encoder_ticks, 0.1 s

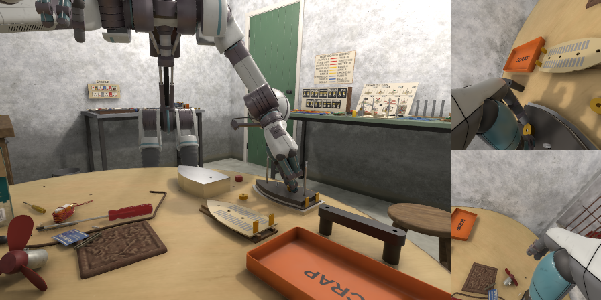R joints 81 58 -51 131 -127 93 -120, 613 -211 423, 0 0 -100, 100 0 0, 119, tips 21 -14 152, 30 130 154, 6 130 155. L joints 25 34 -24 113 2 -75 21, 621 291 54, 3 34 -94, -99 10 0, 10, tips 21 -37 153, 24 -79 155, 9 -56 79. Torso joints 503. Base. Camera 1236 -54 291, -95 25 -21, 25 97 0
2967,2708,1464,3538,607,3107,686,119,21,-14,152,30,130,154,6,130,155,2334,2434,1779,3338,2070,1191,2287,10,21,-37,153,24,-79,155,9,-56,79,503,0,0,2048

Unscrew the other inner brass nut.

2968,2706,1464,3538,606,3109,687,119,21,-14,152,30,130,154,6,130,155,2332,2516,1759,3341,2204,1319,2163,11,21,-35,153,24,-81,155,9,-56,79,503,0,0,2048
